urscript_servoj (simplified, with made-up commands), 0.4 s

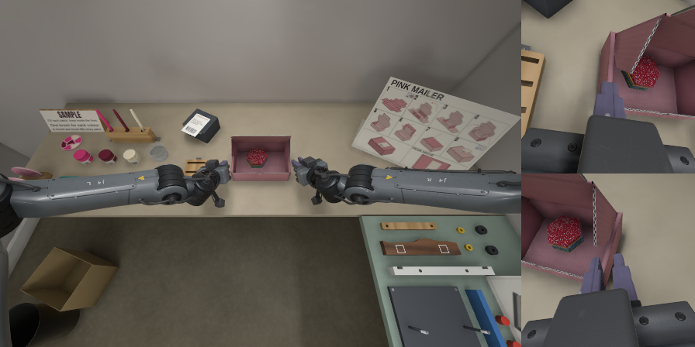R joints 98 39 -133 108 -7 -37 113, 598 -134 136, 74 28 -61, 39 -92 5, 16. L joints 90 39 -121 108 -19 -45 138, 593 132 127, 75 -18 -64, -6 -98 20, 0. Torso joints 617. Base. Head 0 62. Camera 224 0 752, 47 0 -88, 0 -100 0
right: servoj([1.7053, 0.6770, -2.3185, 1.8874, -0.1195, -0.6517, 1.9698])
right: rq_move(212)
left: servoj([1.5742, 0.6840, -2.1195, 1.8851, -0.3352, -0.7862, 2.4070])
left: rq_move(255)
set_torso([0.617])
set_base([0.000, 0.000, 0.0000])
set_head([0.0007, 1.0802])

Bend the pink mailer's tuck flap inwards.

right: servoj([1.7294, 0.8811, -2.1859, 1.8251, -0.1999, -0.1480, 1.5378])
right: rq_move(147)
left: servoj([1.5918, 0.7267, -2.0302, 1.6707, -0.4631, -0.1430, 2.5065])
set_torso([0.615])
set_base([0.000, 0.000, -0.0002])
